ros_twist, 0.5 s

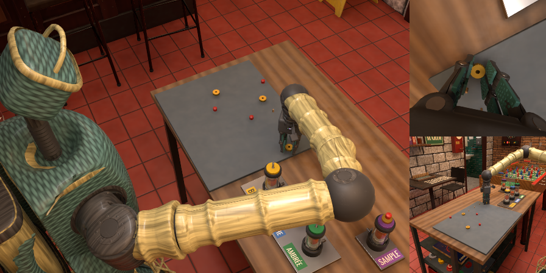R 743 -140 880, 0 0 -100, -52 85 0, 25. Base. Camera -52 -791 2124, 37 54 -76, 77 -63 -7

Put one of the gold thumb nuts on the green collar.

twist: {linear: {x: -0.088, y: -0.121, z: 0.130}, angular: {x: -0.01, y: -0.01, z: 0.34}}
gripper: {position: 0.016}
cmd_vel: {linear: {x: 0.000, y: 0.000}, angular: {z: 0.000}}
